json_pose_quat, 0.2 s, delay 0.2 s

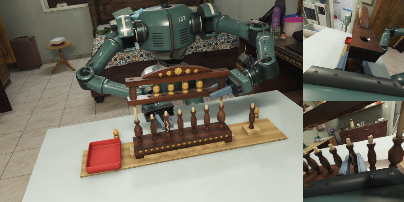R 617 -132 101, 98 15 -10, 15 -99 -1, 20. L 618 33 198, 0 -96 -28, -100 0 -1, 33. Base. Camera 1441 -247 623, -89 8 -45, 14 98 -11
{"right": {"position": [0.617, -0.132, 0.101], "rotation": [0.052, -0.741, -0.051, -0.667], "gripper": 0.020}, "left": {"position": [0.618, 0.033, 0.198], "rotation": [0.423, 0.564, -0.566, 0.427], "gripper": 0.033}, "base": [0.000, 0.000, 0.000]}

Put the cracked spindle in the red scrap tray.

{"right": {"position": [0.618, -0.132, 0.113], "rotation": [0.054, -0.736, -0.050, -0.673], "gripper": 0.000}, "left": {"position": [0.617, 0.031, 0.184], "rotation": [0.415, 0.572, -0.572, 0.415], "gripper": 0.000}}
